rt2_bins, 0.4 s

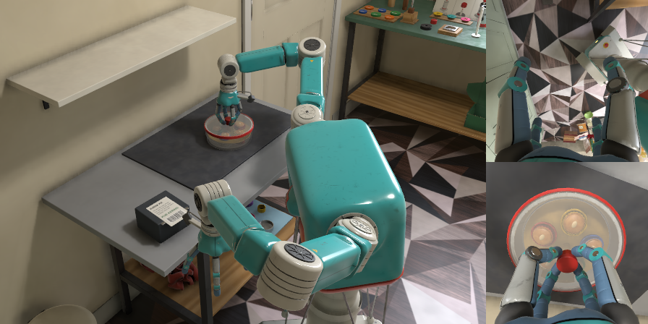R 301 -560 85, 1 1 -100, 95 32 1, 23, tips 0 -19 123, 18 0 124, 0 17 124, -18 0 123. L 371 227 146, 1 0 -100, 0 -100 0, 126, tips 0 73 123, 73 0 123, 0 -73 123, -73 0 123. Base. Camera 369 1126 1081, -6 -82 -57, -100 7 0

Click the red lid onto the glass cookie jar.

0 128 128 147 128 128 128 167 128 122 128 135 128 127 128 138 127 122 128 128 128 128 128 128 128 128 0 128 128 128 128 128 128 128 128 128 128 128 128 128 128 128
